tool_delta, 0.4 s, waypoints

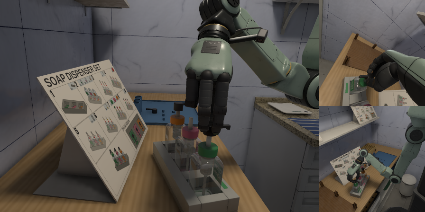R 106 151 416, -2 100 -4, -31 -5 -95, 14, tips 21 40 148, 32 73 150, 9 73 150, -13 51 70. Base. Camera 341, 1 28 96, 100 -4 0

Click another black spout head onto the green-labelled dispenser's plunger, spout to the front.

R500499510500500500486t503535484i496481493m498480491r500501498 B500500500
